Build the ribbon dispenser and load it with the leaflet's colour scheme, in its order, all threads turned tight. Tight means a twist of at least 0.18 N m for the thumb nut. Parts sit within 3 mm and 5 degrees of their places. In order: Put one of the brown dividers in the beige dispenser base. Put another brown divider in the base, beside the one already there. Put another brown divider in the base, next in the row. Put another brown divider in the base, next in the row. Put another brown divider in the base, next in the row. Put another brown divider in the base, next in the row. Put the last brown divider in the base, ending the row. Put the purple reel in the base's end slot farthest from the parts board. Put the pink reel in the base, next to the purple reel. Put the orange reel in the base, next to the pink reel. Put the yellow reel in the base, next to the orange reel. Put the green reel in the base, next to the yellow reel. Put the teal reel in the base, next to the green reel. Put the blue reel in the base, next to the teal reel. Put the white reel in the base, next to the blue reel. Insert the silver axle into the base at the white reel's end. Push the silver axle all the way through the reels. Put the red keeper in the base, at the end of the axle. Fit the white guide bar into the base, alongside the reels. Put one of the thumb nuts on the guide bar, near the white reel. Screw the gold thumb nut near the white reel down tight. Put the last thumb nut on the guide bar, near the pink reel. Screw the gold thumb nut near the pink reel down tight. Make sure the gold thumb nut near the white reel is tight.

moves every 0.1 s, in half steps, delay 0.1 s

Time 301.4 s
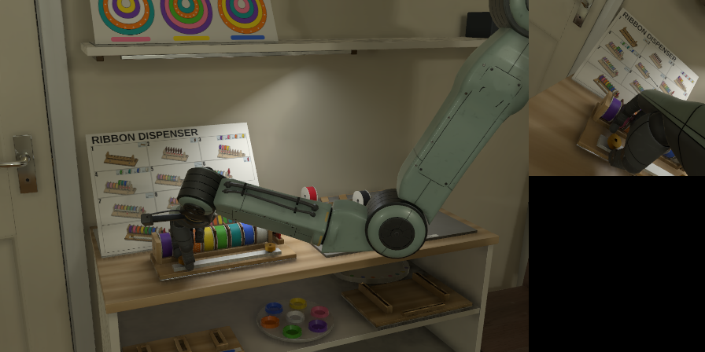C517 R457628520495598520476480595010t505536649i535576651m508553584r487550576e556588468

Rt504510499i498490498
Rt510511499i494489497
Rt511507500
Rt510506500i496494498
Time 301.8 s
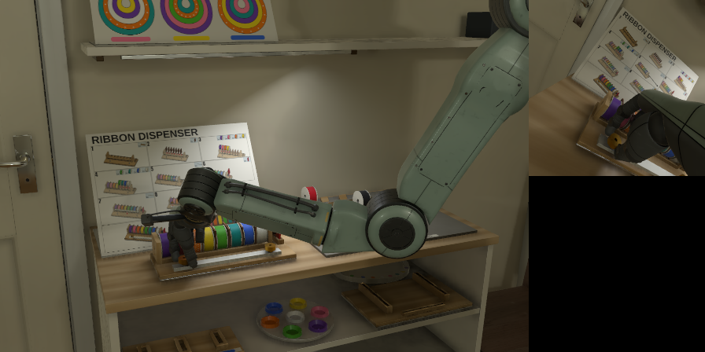C517 R457628520495598520476480595000t504544648i535568650m508553584r487550576e556588468

Rt510506499i495494498
Rt511506498i494494497
Rt512506498i494494497
Rt513507498i494494497
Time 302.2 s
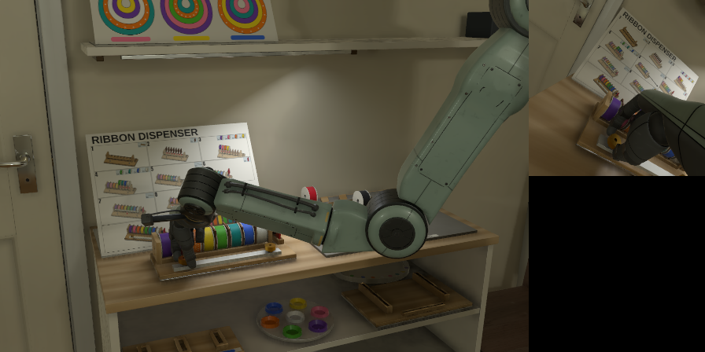C517 R457628520495598520476480595003t507540649i531571650m508553584r487550576e556588468

Rt513509498i494493497
Rt512510497i494492497
Rt511511497
Rt506499500i497501500
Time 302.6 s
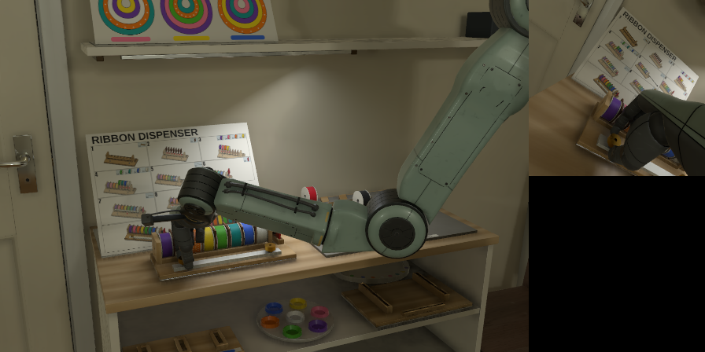C517 R457628520495598520476480595009t515536649i523575650m508553584r487550576e556588468

Rt504497500i499503500
Rt502496499i499505499
Rt498497499i502504499
Rt491500500i508501500
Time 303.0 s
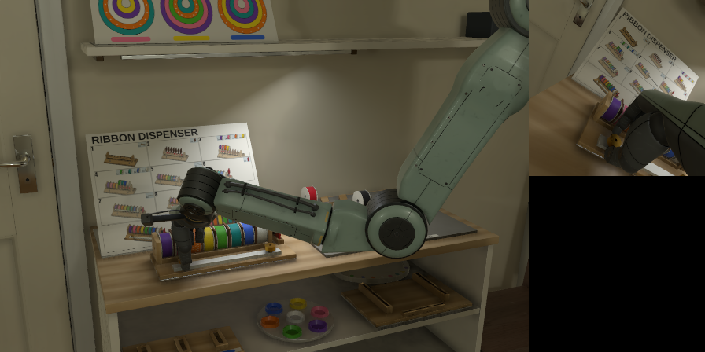C517 R457628520495598520476480595013t519533649i521578650m508553584r487550576e556588468

Rt485505500i514496500
Rt485509500i514492500
Rt491509500i508491500
Rt500509500i500491499
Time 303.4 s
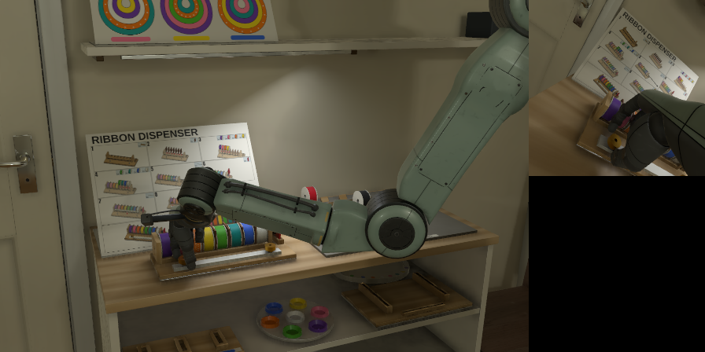C517 R457628520495598520476480595007t503538648i537574650m508553584r487550576e556588468

Rt508511499i495489498
Rt510511499i494489497
Rt510506499i495494498
Rt511506500
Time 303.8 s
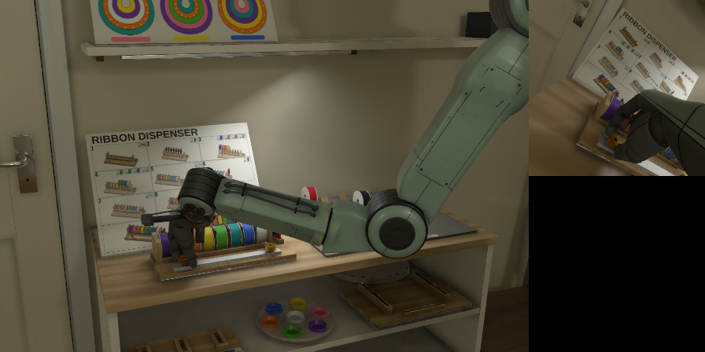C517 R457628520495598520476480595000t503543648i535567650m508553584r487550576e556588468

Rt511506499i495495497
Rt512507498i495494497
Rt513507498i494494497
Rt513508497i494493497
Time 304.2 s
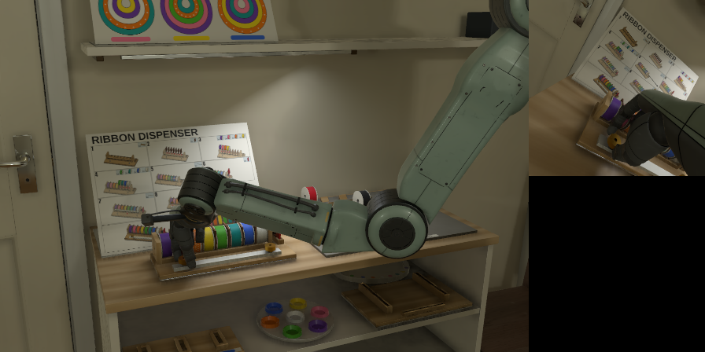C517 R457628520495598520476480595004t508540648i531572650m508553584r487550576e556588468

Rt513509497i494492497
Ri495491497
Rt510511497
Rt504498500i498502500
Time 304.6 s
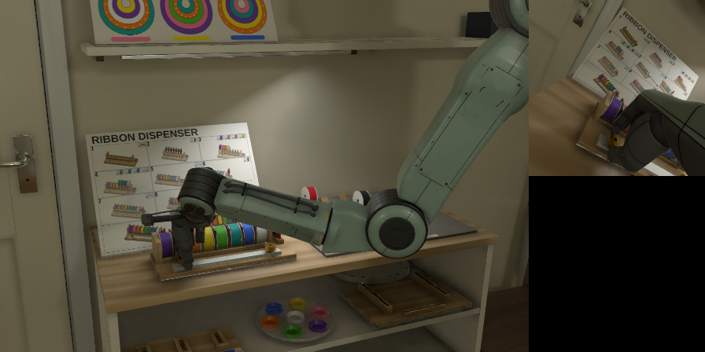C517 R457628520495598520476480595009t516536648i522575650m508553584r487550576e556588468

Rt502496500i499505500
Rt500496500i500505500
Rt494499500i506502500
Rt488503500i512498500
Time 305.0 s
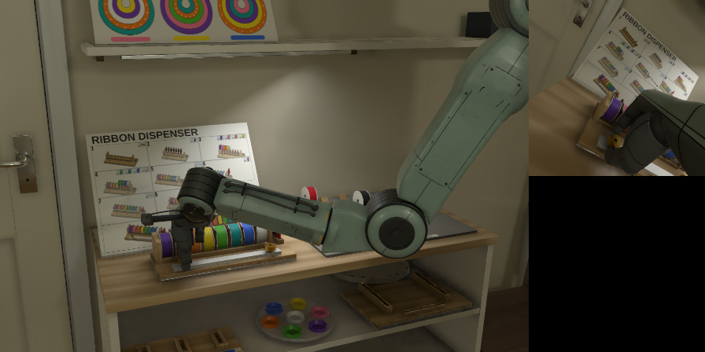C517 R457628520495598520476480595015t519532649i521579650m508553584r487550576e556588468

Rt485507500i515493500
Rt489509500i511492500
Rt496509500i503491499
Rt505510499i497490498
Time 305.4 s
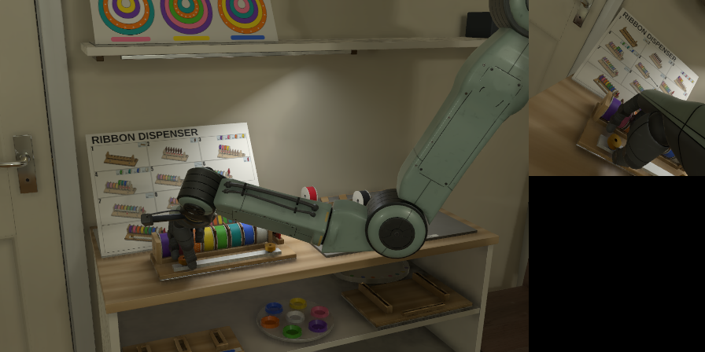C517 R457628520495598520476480595005t502539649i538573651m508553584r487550576e556588468

Rt509511499i494489497
Rt510507499i495493498
Rt510506500
Rt511506499i495494497
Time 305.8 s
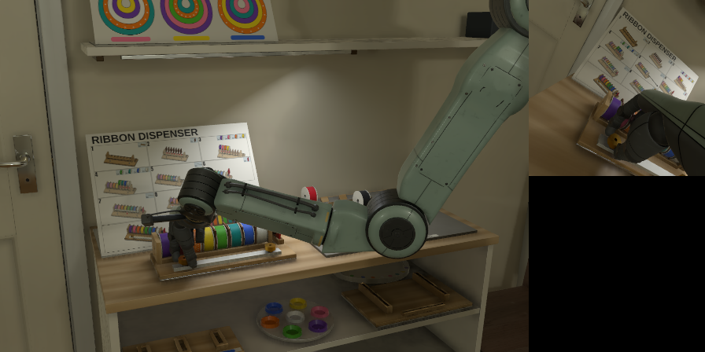C517 R457628520495598520476480595000t504543649i535568650m508553584r487550576e556588468

Rt511507498i494495497
Rt512507498i493494497
Rt513508497i494493497
Rt513509497i495492497
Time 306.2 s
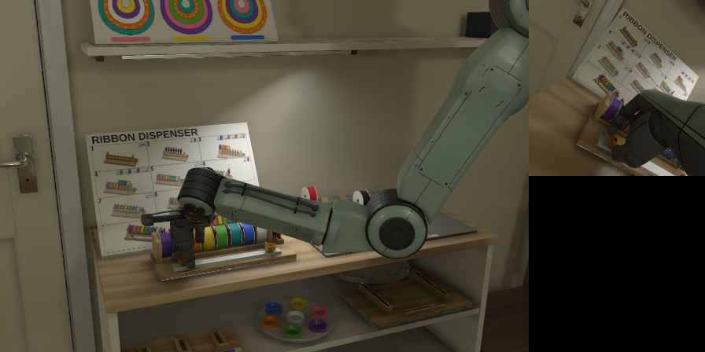C517 R457628520495598520476480595005t509539649i529573650m508553584r487550576e556588468

Rt512510497i495491497
Rt510511497
Rt505499500i497502500
Rt503497500i499504500
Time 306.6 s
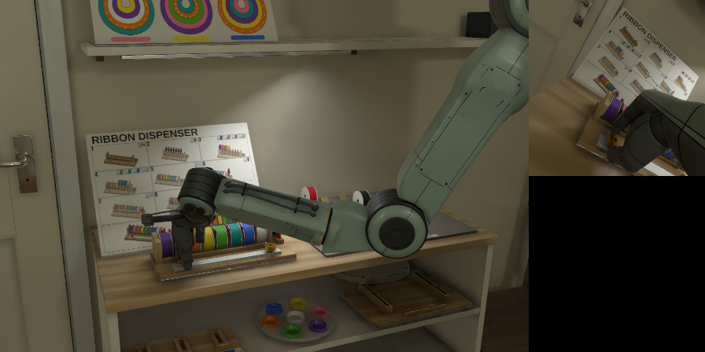C517 R457628520495598520476480595009t517536649i522575651m508553584r487550576e556588468

Rt502496500i500505500
Rt497498500i503503500
Rt490501500i510500500
Rt485506500i514495500
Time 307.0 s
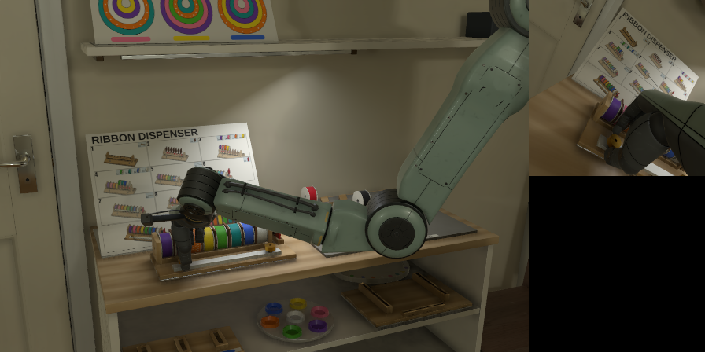C517 R457628520495598520476480595016t517532649i524580651m508553584r487550576e556588468

Rt485509499i513492499
Rt493509499i506492499
Rt502509499i499491498
Rt508511500i494489498
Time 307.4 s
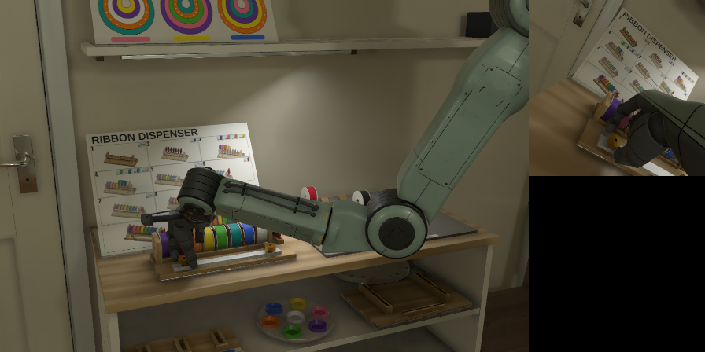C517 R457628520495598520476480595002t502541648i538571650m508553584r487550576e556588468

Rt509511499i494490497
Rt510507500i496494498
Rt511506499i496494498
Rt512506499i495495498
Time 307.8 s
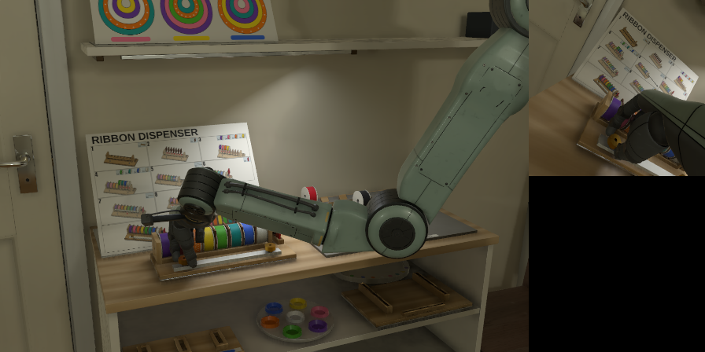C517 R457628520495598520476480595000t504543648i534568650m508553584r487550576e556588468

Rt512506498i494494497
Rt513507498i494494497
Rt513508497i494493496
Rt513509497i494492497
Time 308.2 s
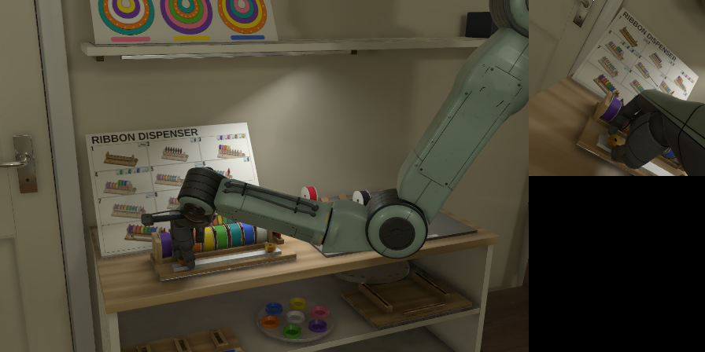C517 R457628520495598520476480595006t510538648i528573650m508553584r487550576e556588468

Ri495491497
Rt509511497
Rt503498500i498503500
Rt502495500i500505500
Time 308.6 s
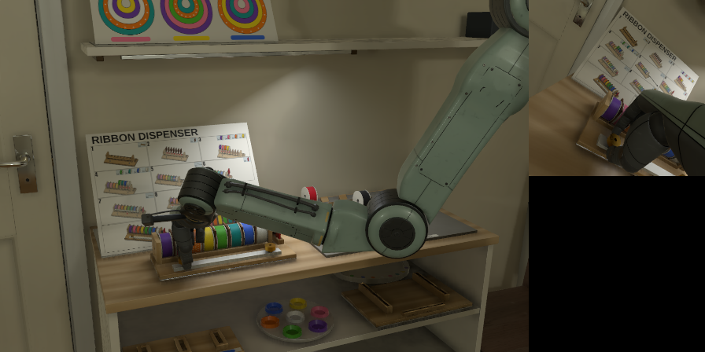C517 R457628520495598520476480595009t518536648i521576650m508553584r487550576e556588468

Rt500496500i502505500
Rt493499500i507502500
Rt486504500i512496500
Rt484508500i514492500
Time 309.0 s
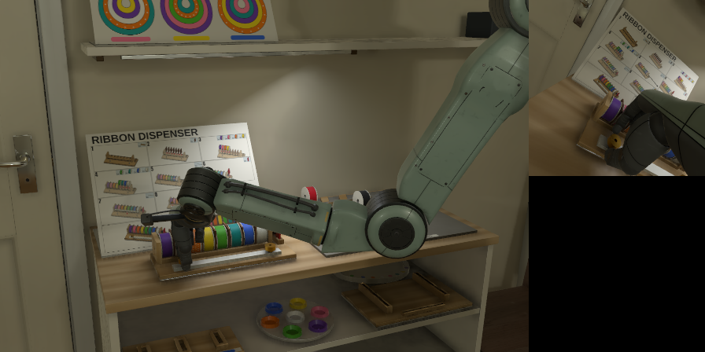C517 R457628520495598520476480595016t517532648i524580650m508553584r487550576e556588468

Rt490509500i510491500
Rt499509500i502492499
Rt507511499i496490497
Rt509511499i493489497
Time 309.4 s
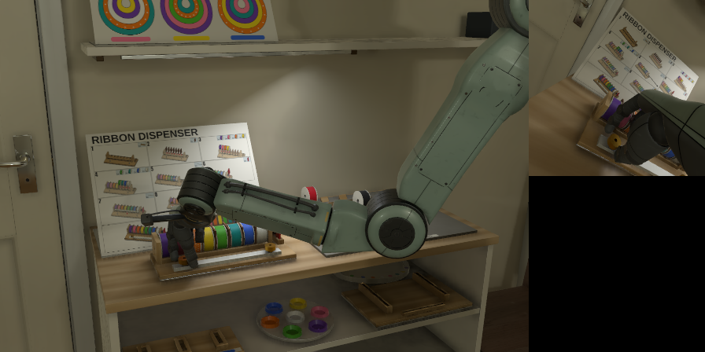C517 R457628520495598520476480595002t502541649i538570650m508553584r487550576e556588468

Rt510507499i495493498
Rt510506499i495494498
Rt511506499i495494498
Rt512507498i495494497
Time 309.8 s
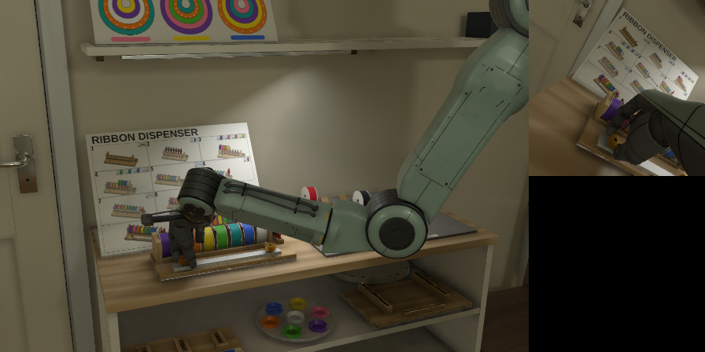C517 R457628520495598520476480595001t505541649i533569650m508553584r487550576e556588468

Rt512507498i494494497
Rt513508497i494493496
Rt512509497i494492496
Rt511510497i495491497
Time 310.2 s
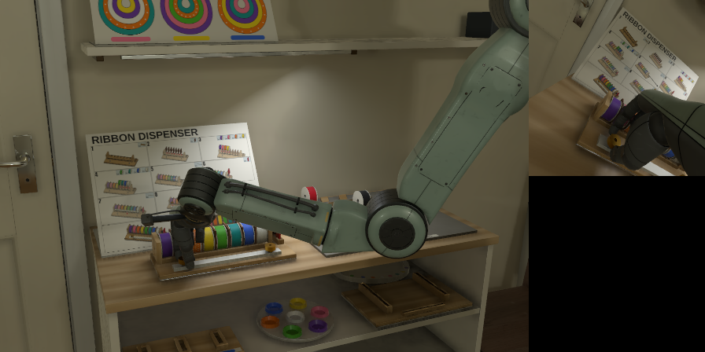C517 R457628520495598520476480595007t512537648i526574650m508553584r487550576e556588468

Rt510511497
Rt504499500i498502500
Rt502496500i499504500
Rt501496500i500505500
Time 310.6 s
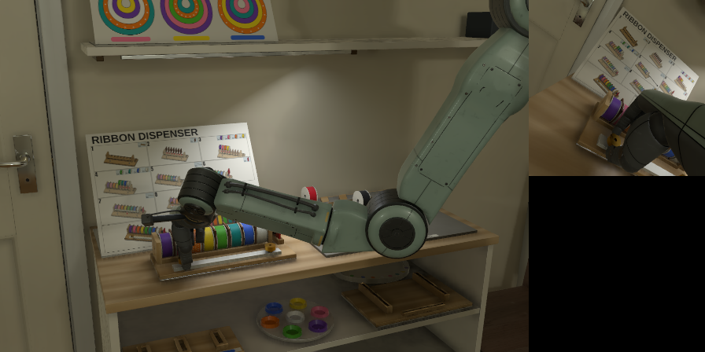C517 R457628520495598520476480595010t518535648i521576650m508553584r487550576e556588468

Rt496498500i505503500
Rt489502500i511499500
Rt484506500i514494500
Rt486509500i512492500
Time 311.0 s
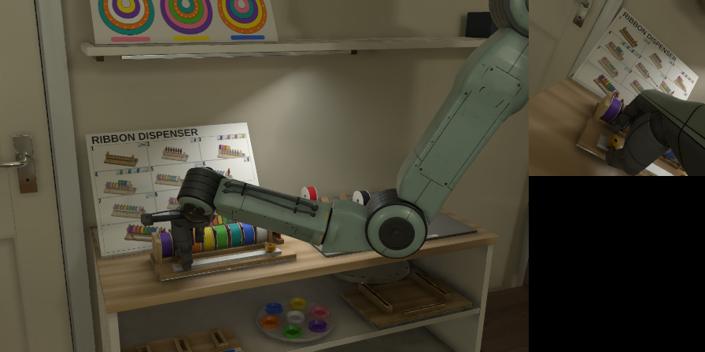C517 R457628520495598520476480595015t514532649i527580650m508553584r487550576e556588468

Rt495509499i505491499
Rt504510499i498490498
Rt509511499i494489497
Rt511507500
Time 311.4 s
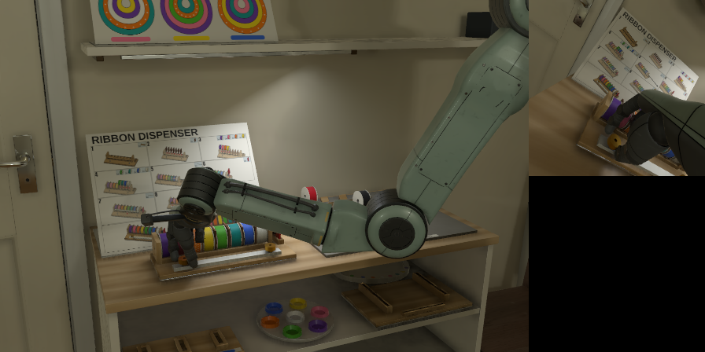C517 R457628520495598520476480595000t503543648i536568649m508553584r487550576e556588468

R498500501i496494498
Rt511506499i496494498
Rt511506499i494495498
Rt512507498i494495497
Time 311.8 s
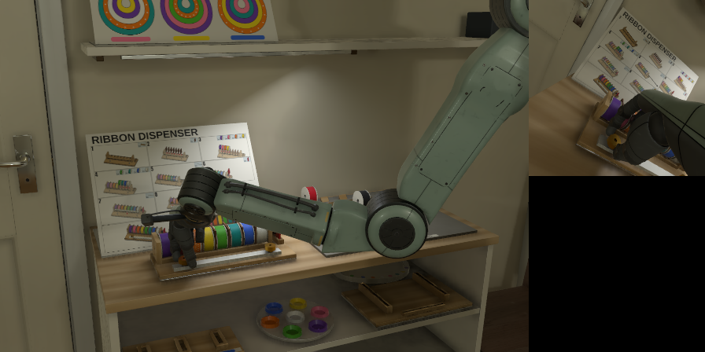C517 R457628520495598520476480595000t505542649i534569650m508553584r487550576e556588468

Rt513507498i494494497
Rt513509497i494493497
Rt513509497i494492497
Rt512511497
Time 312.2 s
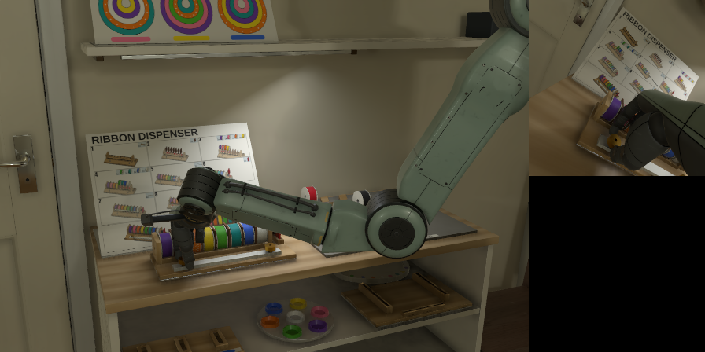C517 R457628520495598520476480595007t511538648i527574650m508553584r487550576e556588468

Rt506499500i497501500
Rt503497500i498504500
Rt502496500i499505500
Rt498497500i502504500
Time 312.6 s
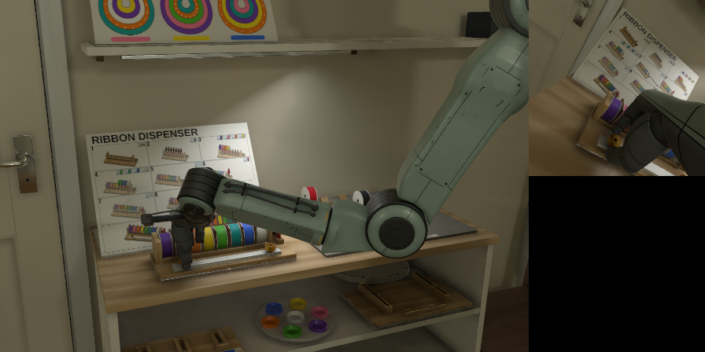C517 R456628520495598520476480595013t518533649i521578650m508553584r487550576e556588468

Rt492500500i509500500
Rt486505500i514495500
Rt485509500i514492500
Rt491509499i508492499
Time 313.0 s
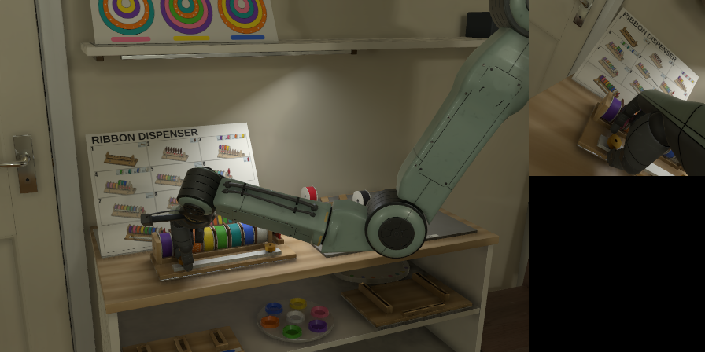C517 R456628520495598520476480595014t510533649i530578650m508553584r487550576e556588468

Rt500510499i500491498
Rt507511499i495489497
Rt510511499i494489497
Rt511507500i496494499
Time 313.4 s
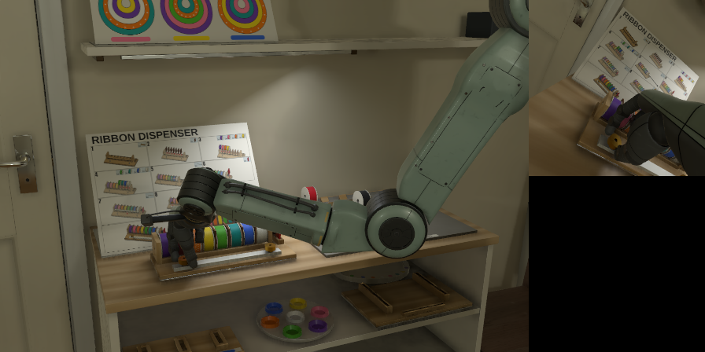C517 R457628520495598520476480595000t503542648i536567649m508553584r487550576e556588468

Ri496495498
Rt512506499i495495498
Rt512507498i494495497
Rt513507498i493494497
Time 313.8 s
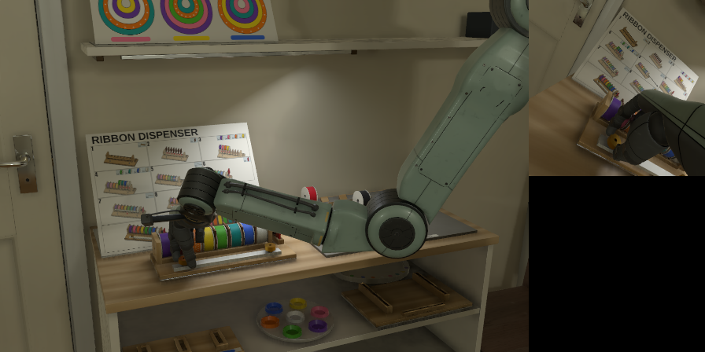C517 R457628520495598520476480595001t506541649i533569650m508553584r487550576e556588468

Rt513508497i493494497
Rt513510497i494492497
Rt512511497i496491497
Ri498490497
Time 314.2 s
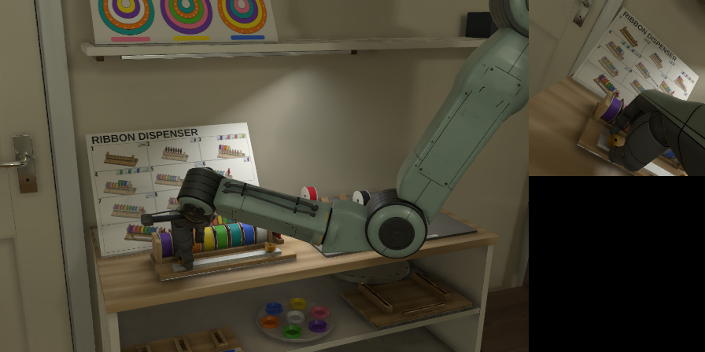C517 R457628520495598520476480595008t514537648i525574650m508553584r487550576e556588468

Rt504499500i498503500
Rt502496500i499505500
Rt500496500i500505500
Rt494499500i506502500
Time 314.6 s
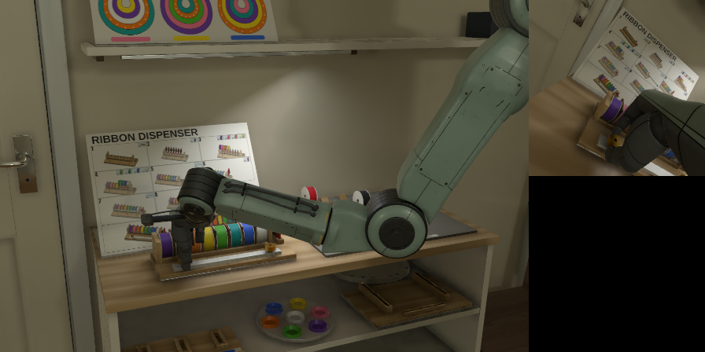C517 R456628520495598520476480595014t519533649i521578650m508553584r487550576e556588468

Rt487503500i512498500
Rt485507500i515493500
Rt489509499i511492499
Rt497509499i503491499
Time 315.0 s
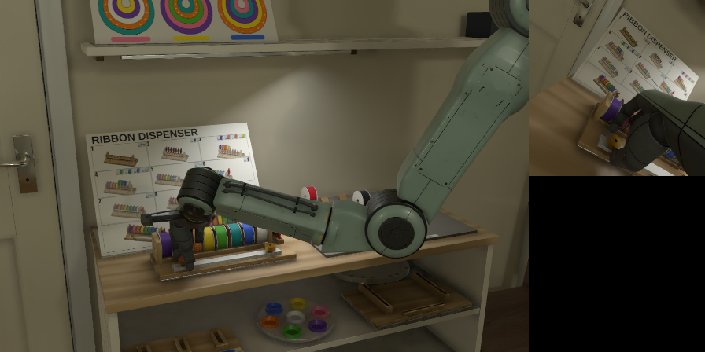C517 R456628520495598520476480595009t504536649i536575651m508553584r487550576e556588468

Rt505510499i497490498
Rt509511499i494489497
Rt510508500i495493498
Rt510507499
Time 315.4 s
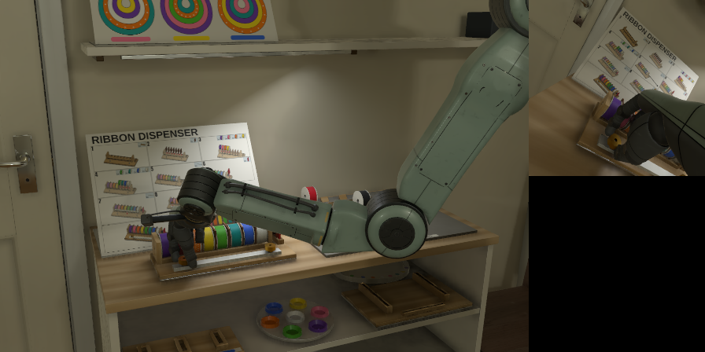C517 R457628520495598520476480595000t504542648i536567649m508553584r487550576e556588468

Rt510507499i495495498
Rt512507498i495495497
Rt513507498i494495497
Rt513508498i494494497
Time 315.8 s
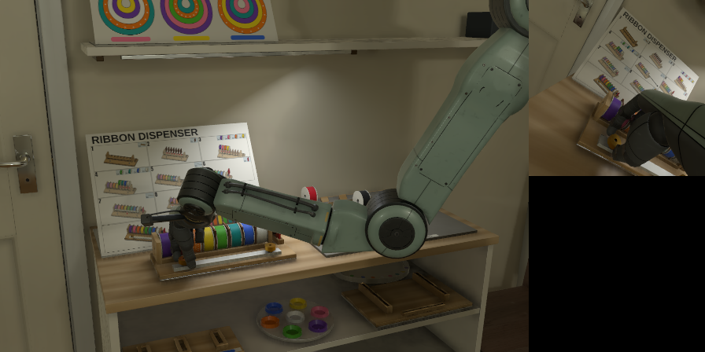C517 R457628520495598520476480595003t507540648i532571650m508553584r487550576e556588468

Rt513509497i494493497
Rt512510497i494492497
hold
Rt505499500i497502500
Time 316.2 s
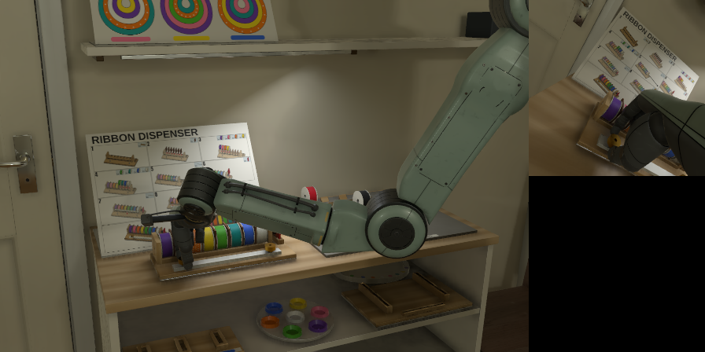C517 R457628520495598520476480595009t515536648i524575650m508553584r487550576e556588468

Rt503497500i499504500
Rt502496500i500505500
Rt497498500i504503500
Rt490501500i510500500
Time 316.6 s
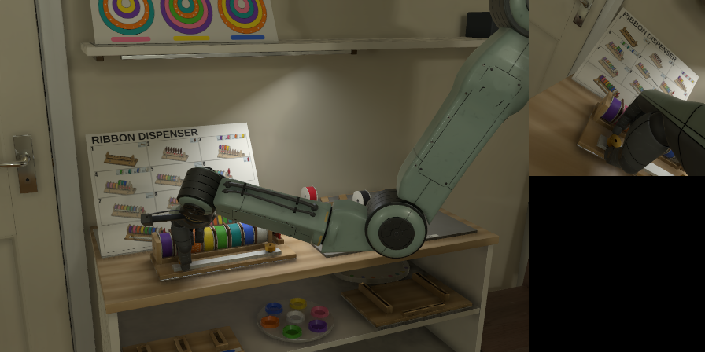C517 R456628520495598520476480595015t519532649i522579650m508553584r487550576e556588468

Rt485506500i514495500
Rt486509500i513492500
Rt493509499i506492499
Rt502510499i499491498
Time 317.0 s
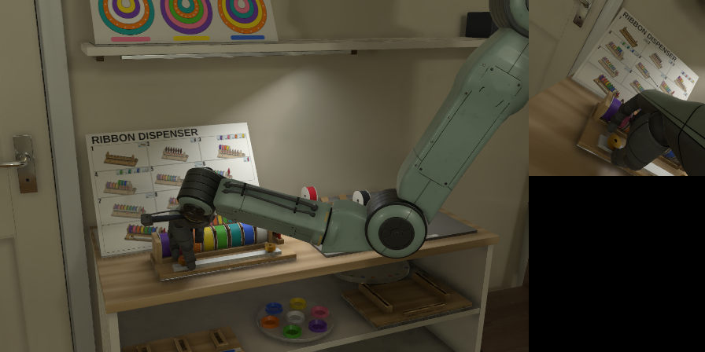C517 R456628520495598520476480595006t503538649i538574650m508553584r487550576e556588468

Rt508511499i494489498
Rt509511499i494489498
Rt510507500i496494499
Rt511507499i496495497
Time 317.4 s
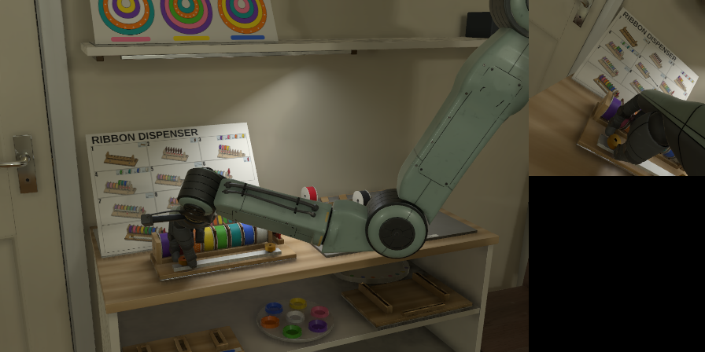C517 R457628520495598520476480595000t504542649i535567650m508553584r487550576e556588468

Rt512507499i495495497
Rt512507498i494495497
Rt513508497i493494497
Rt513508497i493493497
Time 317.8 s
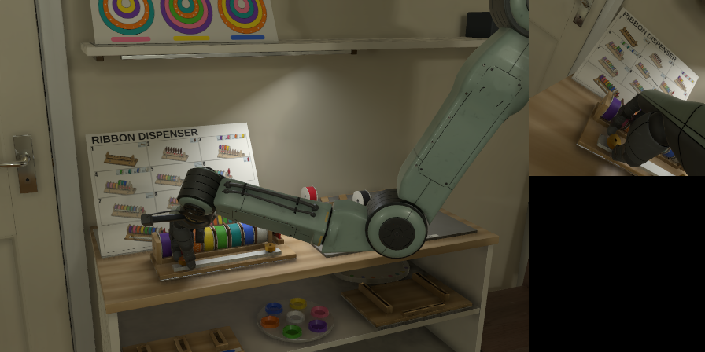C517 R457628520495598520476480595004t508539649i530571650m508553584r487550576e556588468

Rt513510497i494492497
Rt512511497i496491497
hold
Rt505498500i498503500
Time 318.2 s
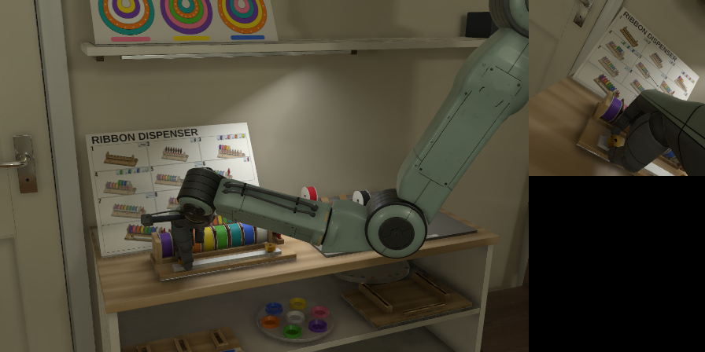C517 R457628520495598520475480595009t514536648i523574650m508553584r487550576e556588468

Rt504495500i499506500
Rt501496500i501505500
Rt493500500i507502500
Rt487504500i513497500
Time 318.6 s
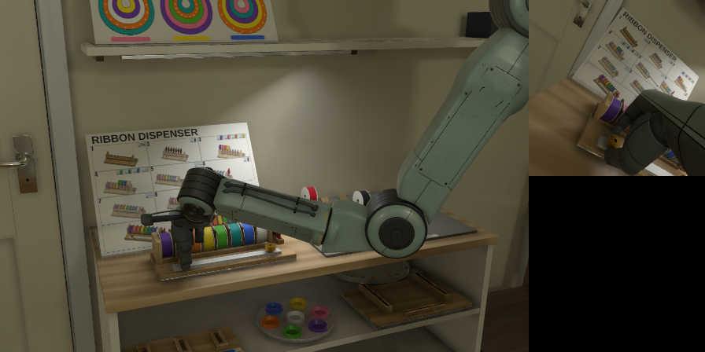C517 R456628520495598520476480595016t518532648i522580650m508553584r487550576e556588468

Rt485508500i515493500
Rt490509500i510492500
Rt498509500i502491499
Rt506511499i495489498
